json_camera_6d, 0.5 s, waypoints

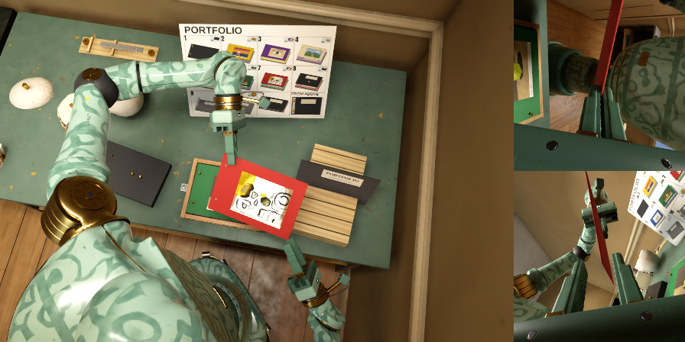R 80 181 1038, -44 -89 -8, 26 -21 94, 30. L -60 -28 1033, 5 98 21, -26 21 -94, 1. Base. Camera 2019, 0 -29 -96
{"right": {"position": [0.080, 0.181, 1.038], "rotation": [0.861, -0.395, -0.321, 0.256, -0.210, 0.944], "gripper": 0.030}, "left": {"position": [-0.060, -0.028, 1.033], "rotation": [0.965, 0.008, -0.261, -0.256, 0.215, -0.943], "gripper": 0.001}, "base": [0.000, 0.000, 0.000]}

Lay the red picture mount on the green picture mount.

{"right": {"position": [0.067, 0.156, 1.036], "rotation": [0.859, -0.401, -0.318, 0.252, -0.209, 0.945], "gripper": 0.030}, "left": {"position": [-0.060, -0.028, 1.033], "rotation": [0.965, 0.007, -0.261, -0.257, 0.214, -0.943], "gripper": 0.000}, "base": [0.000, 0.000, 0.000]}
